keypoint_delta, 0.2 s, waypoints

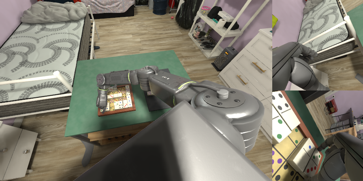R -223 658 295, -36 93 -6, 18 0 -98, 45, tips 11 0 104, 13 79 105, 6 37 54, -8 35 48, -18 34 44. L -515 282 36, 0 100 0, 57 0 -82, 81, tips 13 10 103, 18 -89 104, 3 -90 105, -11 -90 102, -24 -88 86. Base. Head -35 57. Camera 1416, 0 84 55, 100 0 0

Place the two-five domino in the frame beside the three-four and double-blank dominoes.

R501480500497500504499500496t501499500i500500500m500499506r500500503l500500502 L501499501499501499499501499 B500500500
